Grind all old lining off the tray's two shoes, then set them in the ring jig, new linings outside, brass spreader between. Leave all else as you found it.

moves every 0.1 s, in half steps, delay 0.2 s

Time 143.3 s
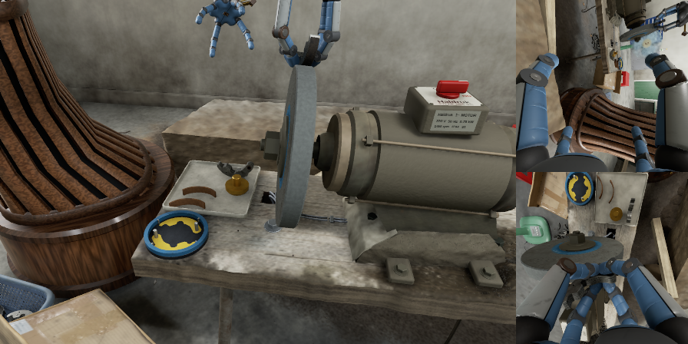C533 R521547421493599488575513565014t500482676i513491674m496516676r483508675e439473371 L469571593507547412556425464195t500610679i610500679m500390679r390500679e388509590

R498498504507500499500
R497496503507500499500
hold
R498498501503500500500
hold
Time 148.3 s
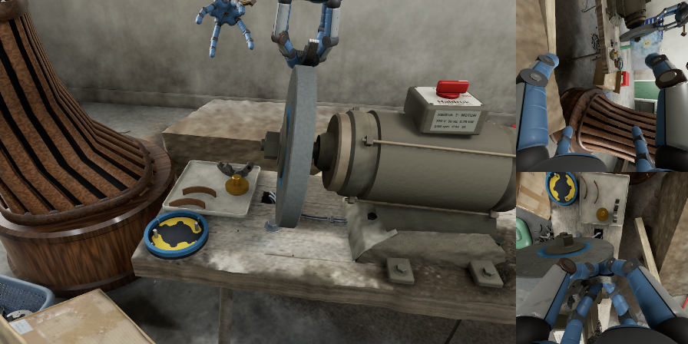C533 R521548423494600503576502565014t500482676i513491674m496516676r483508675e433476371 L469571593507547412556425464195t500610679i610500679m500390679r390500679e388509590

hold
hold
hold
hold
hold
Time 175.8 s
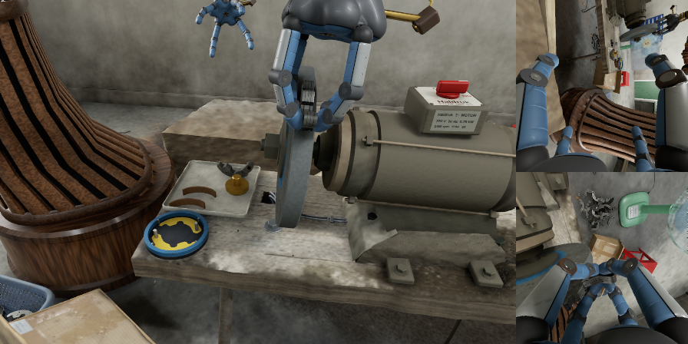C533 R518551359481594472416470454013t500482676i512491674m496516676r484508675e426484375 L469571593507547412556425464195t500610679i610500679m500390679r390500679e388508590

hold
hold
hold
hold
hold
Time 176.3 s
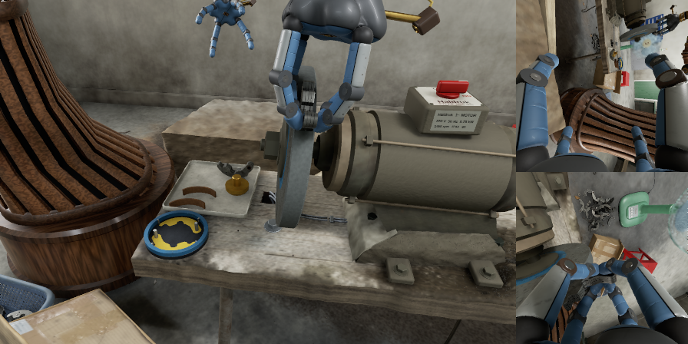C533 R518551359481594472416470454013t500482676i512491674m496516676r484508675e426484375 L469571593507547412556425464195t500610679i610500679m500390679r390500679e388508590

hold
hold
hold
hold
R497498503
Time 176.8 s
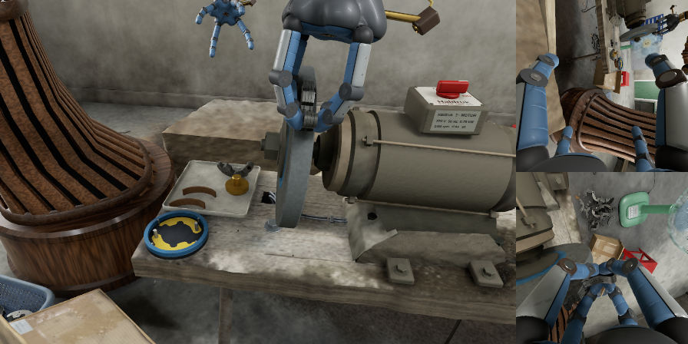C533 R518551359481594472416470454013t500482676i512491674m496516676r484508675e426484375 L469571593507547412556425464195t500610679i610500679m500390679r390500679e388508590

hold
R498496501
hold
hold
hold
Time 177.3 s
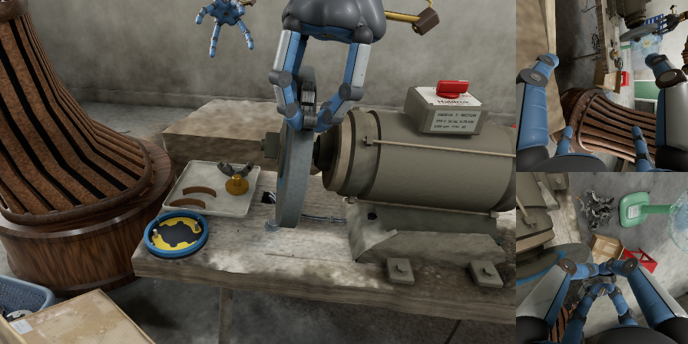C533 R518551359481594472416470454013t500482676i512491674m496516676r484508675e426484375 L469571593507547412556425464195t500610679i610500679m500390679r390500679e388508590

hold
hold
hold
hold
hold
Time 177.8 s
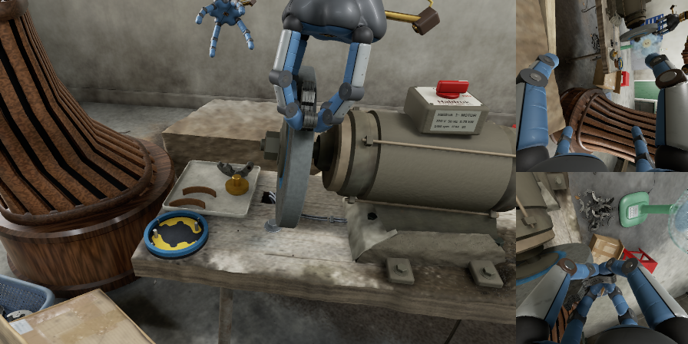C533 R518551359481594472416470454013t500482676i512491674m496516676r484508675e426484375 L469571593507547412556425464195t500610679i610500679m500390679r390500679e388508590

hold
hold
hold
hold
hold
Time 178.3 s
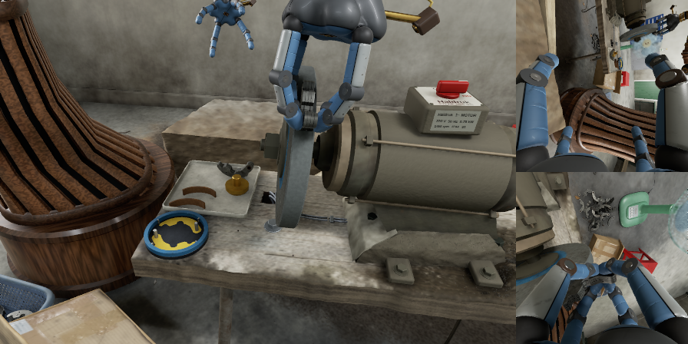C533 R518551359481594472416470454013t500482676i512491674m496516676r484508675e426484375 L469571593507547412556425464195t500610679i610500679m500390679r390500679e388508590

hold
hold
hold
hold
hold
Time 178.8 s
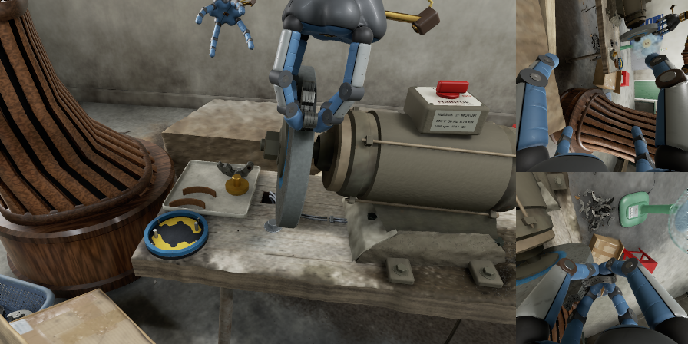C533 R518551359481594472416470454013t500482676i512491674m496516676r484508675e426484375 L469571593507547412556425464195t500610679i610500679m500390679r390500679e388508590

hold
hold
hold
hold
hold
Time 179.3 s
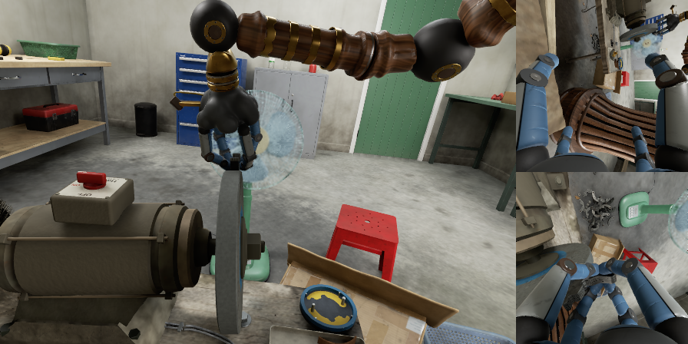C521 R492554404517594529581470550013t500482676i512491674m496516676r484508675e584487393 L552574174489547587442425533195t500610679i610500679m500390679r390500679e634512180

hold
hold
hold
Rt501520487i478513485m502474483
hold
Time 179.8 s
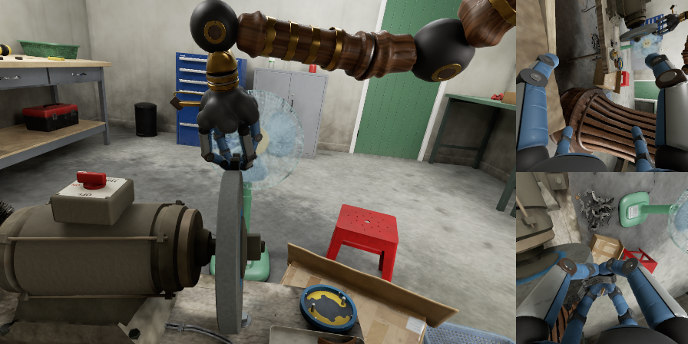C521 R492554404517594529581470550013t500482676i512491674m496516676r484508675e584487393 L552574174489547587442425533195t500610679i610500679m500390679r390500679e634512180

hold
hold
hold
hold
hold
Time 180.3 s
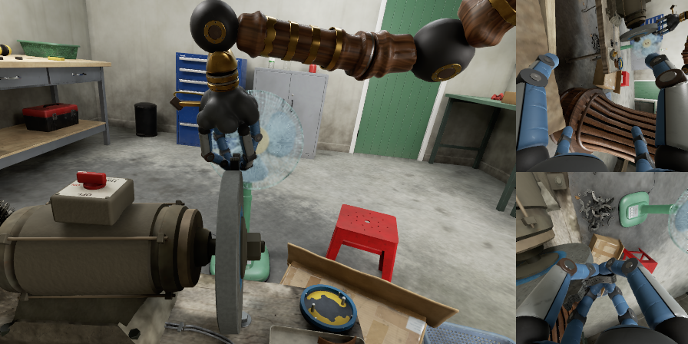C521 R492554404517594529581470550013t500482676i512491674m496516676r484508675e584487393 L552574174489547587442425533195t500610679i610500679m500390679r390500679e634512180

hold
R503498498
hold
hold
hold
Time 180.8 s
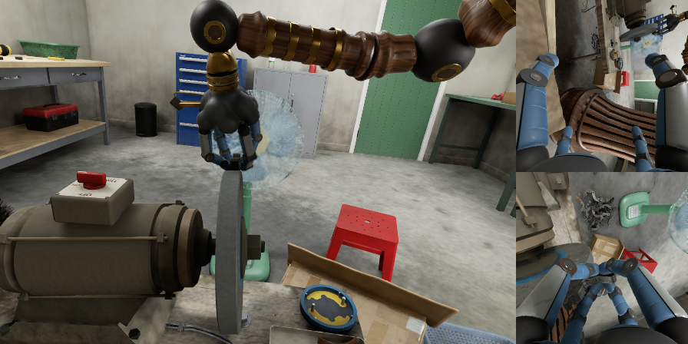C521 R492555404517594529581470550013t500482676i512491674m496516676r484508675e584487393 L552574174489547587442425533195t500610679i610500679m500390679r390500679e634512180

hold
hold
hold
hold
hold
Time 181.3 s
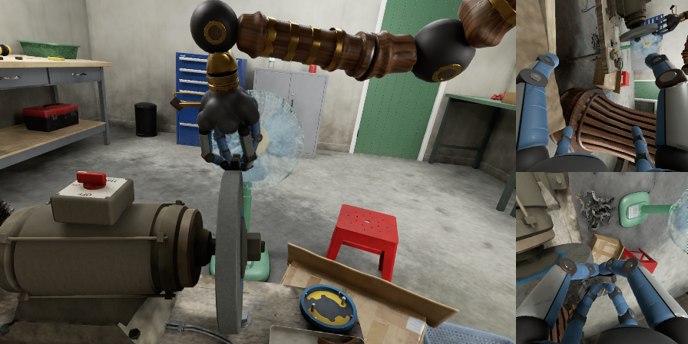C521 R492554404517594529581470550013t500482676i512491674m496516676r484508675e584487393 L552574174489547587442425533195t500610679i610500679m500390679r390500679e634512180

hold
hold
hold
hold
hold
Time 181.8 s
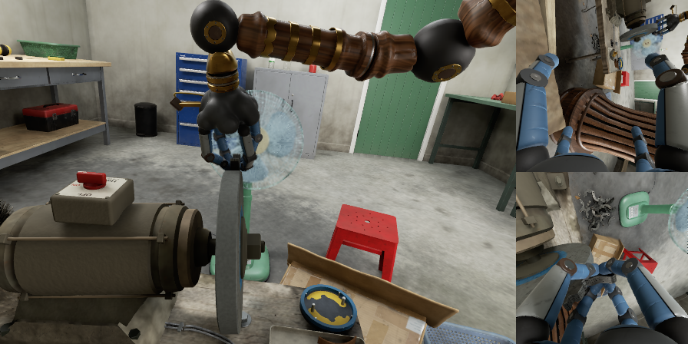C521 R492554404517594529581470550013t500482676i512491674m496516676r484508675e584487393 L552574174489547587442425533195t500610679i610500679m500390679r390500679e634512180

hold
R502498499
hold
hold
hold
